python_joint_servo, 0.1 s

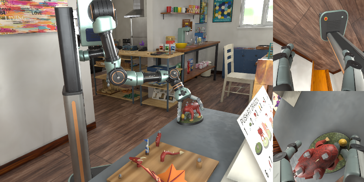R joints 4 -4 85 -37 -71 -159, 515 -327 850, 32 -51 -80, -89 13 -44, 109, tips 0 -55 146, 12 90 139, -12 50 147. L joints -44 9 141 9 -110 89, 135 250 917, -23 -1 -97, -15 -99 5, 126, tips 0 75 145, 12 -74 147, -12 -74 147. Torso joints 839. Base. Camera -54 -1336 1323, 23 93 -29, 97 -25 -3
right.servo_j([0.077, -0.075, 1.481, -0.642, -1.239, -2.777])
right.gripper.move(0.109)
right.move_thumb(0.000, -0.055, 0.146)
right.move_index(0.012, 0.090, 0.139)
right.move_middle(-0.012, 0.050, 0.147)
left.servo_j([-0.761, 0.154, 2.455, 0.155, -1.917, 1.548])
left.gripper.move(0.126)
left.move_thumb(0.000, 0.075, 0.145)
left.move_index(0.012, -0.074, 0.147)
left.move_middle(-0.012, -0.074, 0.147)
torso.move(0.839)
base.move(0.000, 0.000, 0.000)

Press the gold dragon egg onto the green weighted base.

right.servo_j([0.062, -0.085, 1.507, -0.653, -1.238, -2.787])
right.gripper.move(0.114)
right.move_index(0.012, 0.091, 0.139)
right.move_middle(-0.012, 0.067, 0.145)
left.servo_j([-0.763, 0.156, 2.456, 0.157, -1.916, 1.550])
